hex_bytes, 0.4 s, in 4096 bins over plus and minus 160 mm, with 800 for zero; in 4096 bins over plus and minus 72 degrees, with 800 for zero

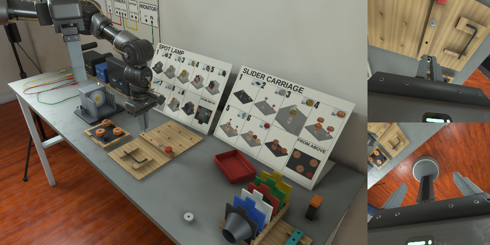R -208 204 518, 0 100 0, 40 0 -92, 110. L -152 599 882, 1 100 1, -64 1 -77, 9. Base. Camera 680, 0 55 83, 100 0 0

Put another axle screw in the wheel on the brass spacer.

8008008008008008000004419C47887FD7F6637FFF800800800
